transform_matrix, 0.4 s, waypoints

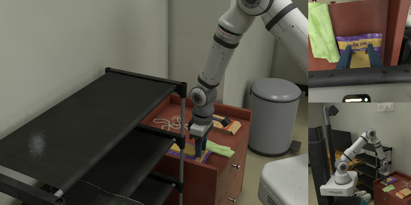R 452 241 44, 0 0 -100, -70 71 0, 34. Camera -504 698 797, 85 -25 -47, -30 -95 -2
matrix: -0.709 -0.705 -0.003 0.452 -0.705 0.709 -0.001 0.241 0.003 0.002 -1.000 0.044; gripper: 0.034

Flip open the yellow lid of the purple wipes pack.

matrix: -0.709 -0.705 -0.003 0.452 -0.705 0.709 -0.001 0.241 0.003 0.002 -1.000 0.042
